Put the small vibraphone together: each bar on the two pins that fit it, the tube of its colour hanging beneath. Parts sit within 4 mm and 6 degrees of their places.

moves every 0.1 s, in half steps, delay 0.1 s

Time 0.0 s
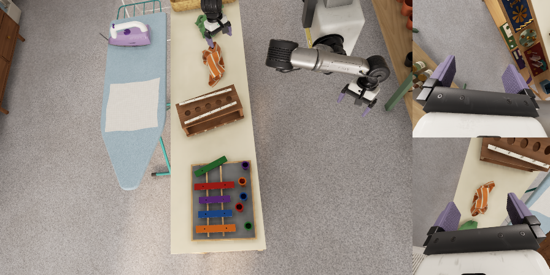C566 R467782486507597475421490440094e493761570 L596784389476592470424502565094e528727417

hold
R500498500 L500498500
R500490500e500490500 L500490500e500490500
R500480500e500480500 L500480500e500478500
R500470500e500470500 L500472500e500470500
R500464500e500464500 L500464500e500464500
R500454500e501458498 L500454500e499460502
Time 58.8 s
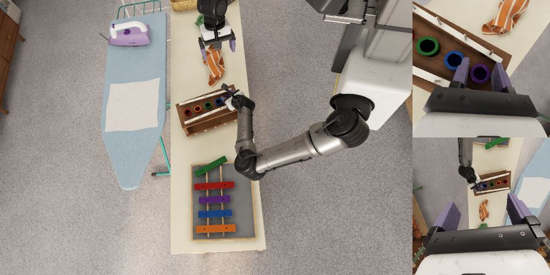C566 R472722422497597474404490472094e527701491 L469834441452561563580501560046e494783334

L496452486500496500500
L492456458502490501500
L489470428502482501504
L486488406500476500500
L483498398502474501500
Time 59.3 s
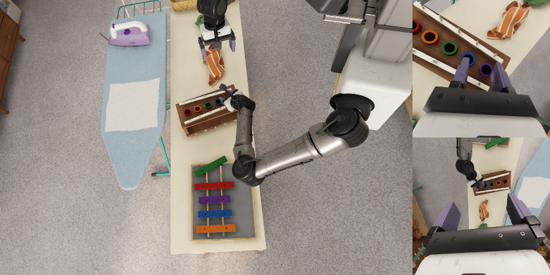C566 R472722422497597474404490472094e527701491 L467824430446560559574501567046e495778321

L481504394502472501500
L481510394502472501500
L483514395502474501500
L484516396500474500500
L483516395500472500500
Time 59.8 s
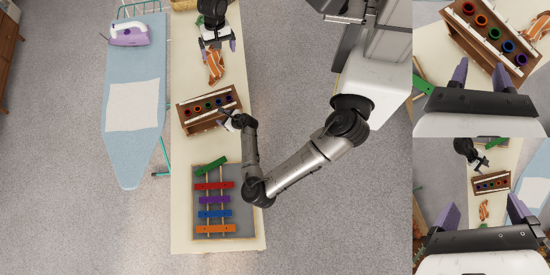C566 R472722422497597474404490472094e527701491 L462826401432559544554500584050e504777300

L483518395501472503500
L484518393501474503500
L485518394500474500500
L483518395500472500500
L483522395501472503500
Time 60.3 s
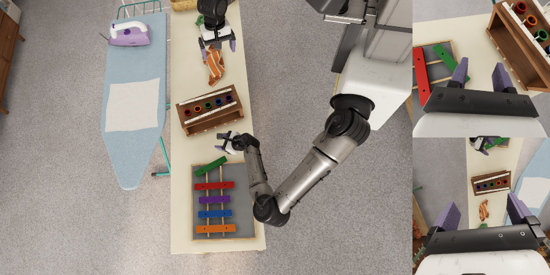C566 R472722422497597474404490472094e527701491 L457831372423558526531500595050e514773285

L484524396501474503500
L486526397499474502500
L485534399499474502500
L487542404500476500500
L492550423500480500500
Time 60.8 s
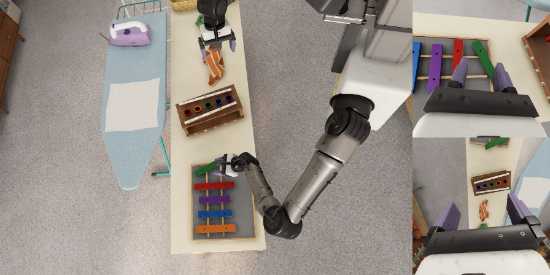C566 R472722422497597474404490472094e527701491 L453839343418557506507500600050e521770277

L494552443499486502500
L497544470500492500500
L500532488500496500500
L499516497
hold
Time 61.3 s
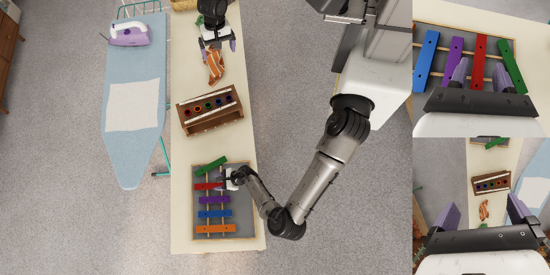C566 R472722422497597474404490472094e527701491 L452850333418557498498500600050e523774278

hold
hold
hold
L495506501
L486514501
L477526500
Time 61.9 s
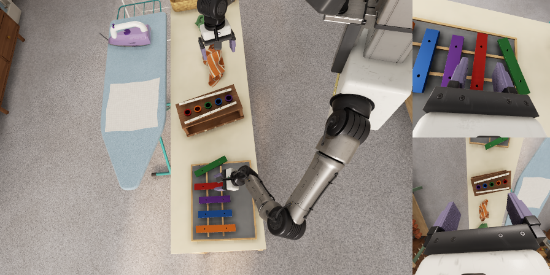C566 R472722422497597474404490472094e527701491 L451851333418557498498500600050e522775279

L469536501
L474536501
L484530500501500498470
L492522498
L498516499
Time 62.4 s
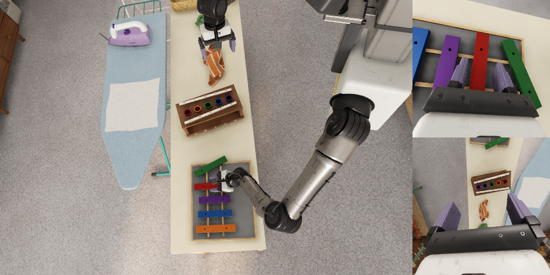C566 R472722422497597474404490472094e527701491 L445860333418557498498500600050e520780285

hold
hold
hold
hold
hold
L500488500
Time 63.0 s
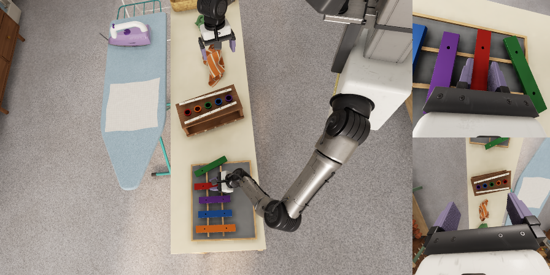C566 R472722422497597474404490472094e527701491 L445861333418557498498500600031e520781285

L499472502
L492448514500504500500
L486430531499512502500
L478426557499522502500e476462493
L474432580500532500500
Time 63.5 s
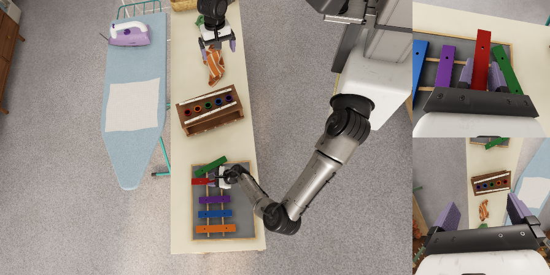C566 R472722422497597474404490472094e527701491 L442847340418557505507500600031e518774282

L470442591500536500500
L469450593500538500500
L469458593500538500500
L470462596500538500500
L470464596503538499500
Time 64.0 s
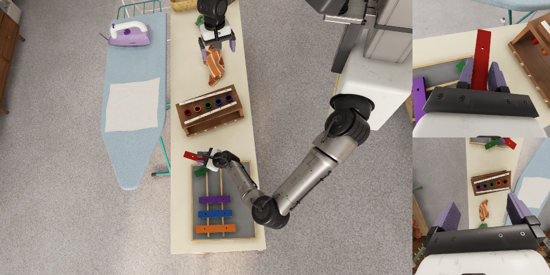C566 R472722422497597474404490472094e527701491 L434834365425557533541500591031e507769289

L471468594503538499500
L472470592500538500500
L472470592500538500500
L472472592500538500500
L472472592500538500500
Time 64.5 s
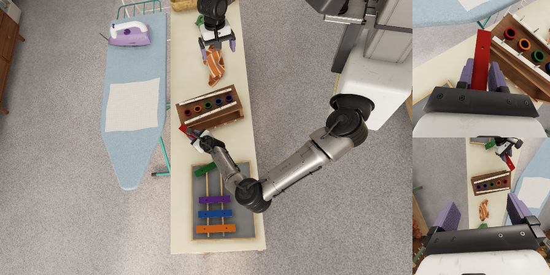C566 R472722422497597474404490472094e527701491 L426826391442557559571500570031e493761305

L473472593500538500500
L472472592500538500500
L471478590500536500500
L472486588500536500500
L477502579497532501500
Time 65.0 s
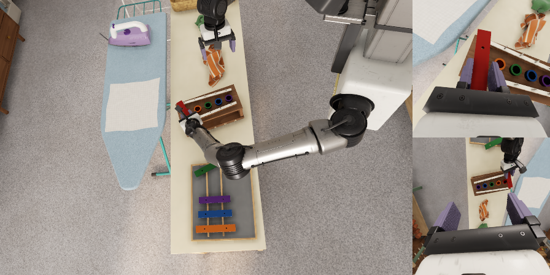C566 R472722422497597474404490472094e527701491 L418820416467556575591499541031e480745335

L483516564499526502500
L491526539500516500500
L497528512e506538525
L499516502
L499506497500500500500
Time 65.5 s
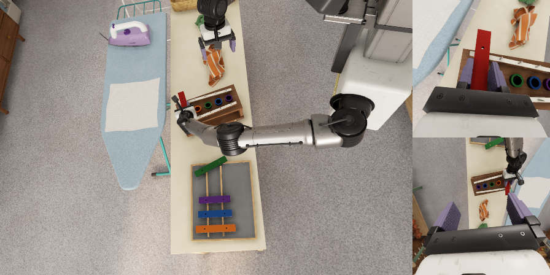C566 R472722422497597474404490472094e527701491 L416825426477557579596500529031e480752349

hold
hold
L502506501
L502510501
L500514500
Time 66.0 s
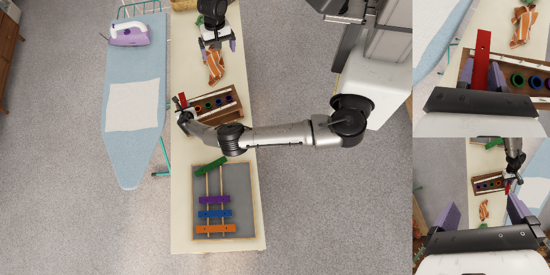C566 R472722422497597474404490472094e527701491 L416826426477557579596500528031e481753350

L498514499
L500516500
L500518500500500500510
L500516500
L500510500
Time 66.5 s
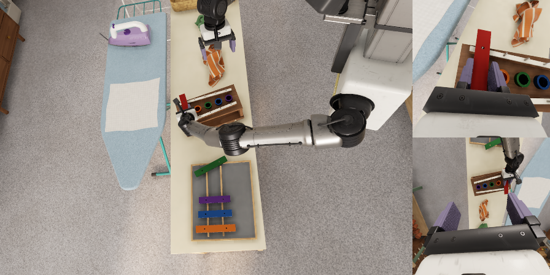C566 R472722422497597474404490472094e527701491 L416831426477557579596500528031e482757352

hold
hold
hold
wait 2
L500490500
L500476500
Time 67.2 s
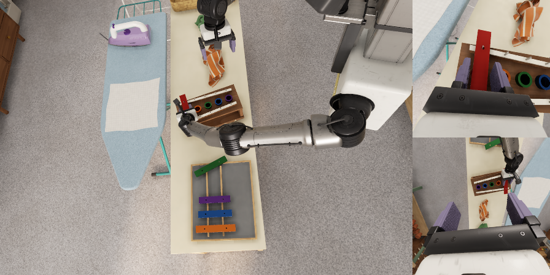C566 R472722422497597474404490472094e527701491 L416831426477557579596500528041e482757352

L500464496
L502460485500498500500
L510468459500490500500
L516480433501482498509
L522490411501476498500
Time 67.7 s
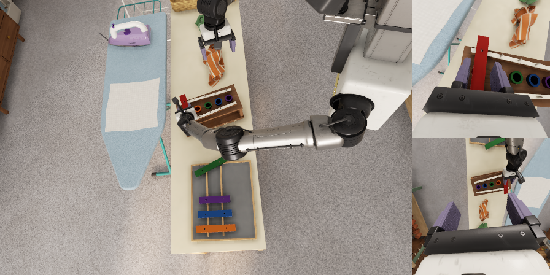C566 R472722422497597474404490472094e527701491 L417823420473557577594500533041e480748337

L526496400500474500500
L528504396502474501500
L527508395502472501500
L527510395500472500500
L527512395500474500500
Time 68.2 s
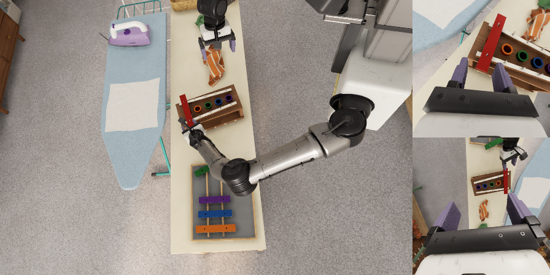C566 R472722422497597474404490472094e527701491 L424823392454557568583500557050e490751305

L527514395500474500500e565538408
L527514395500472500500
L527514395500472500500
L527514395502472501500
L527514395502472501500
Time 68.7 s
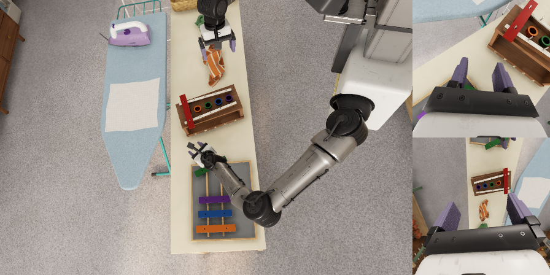C566 R472722422497597474404490472094e527701491 L432826363438557554565500576050e509760283

L527516395500472500500
L527516395500472500500
L527514395502472501500
L528516396502474501500
L528518393500474500500
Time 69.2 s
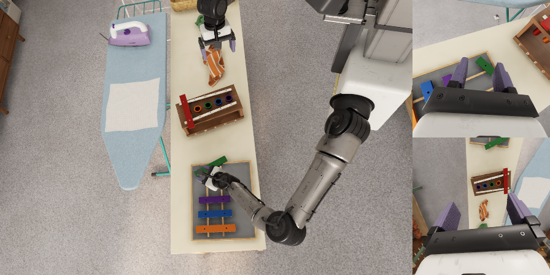C566 R472722422497597474404490472094e527701491 L439830334425556536543499590050e525760269

L527518395500472500500
L528520396499472502500
L528524396499472502500
L528526396500472500500
L527532398500472500500
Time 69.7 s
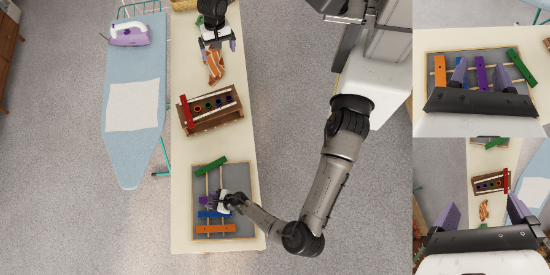C566 R472722422497597474404490472094e527701491 L447836305418556515518500598050e535754263

L527538402500474500500
L525546417500478500500
L519550435500484500500
L512544463500490500500
L504530486
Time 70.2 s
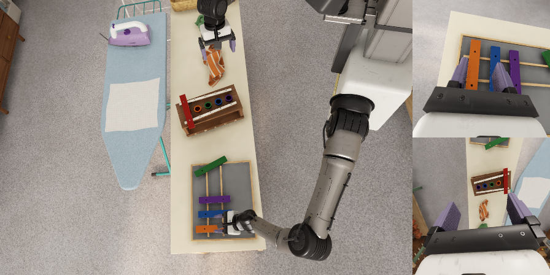C566 R472722422497597474404490472094e527701491 L453847283417556499499499600050e538758263

L501516498
L500504500
hold
hold
hold
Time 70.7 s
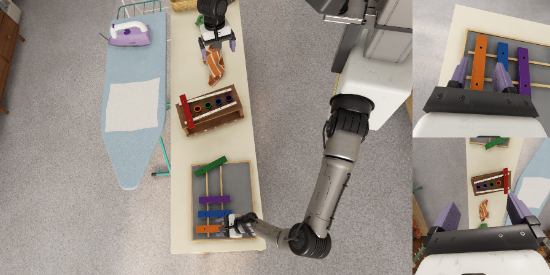C566 R472722422497597474404490472094e527701491 L453850282417555498498500600050e538760263

L493506500
L484514500
L474526501498498499500
L469534501
L474536501
L482532499500500500470
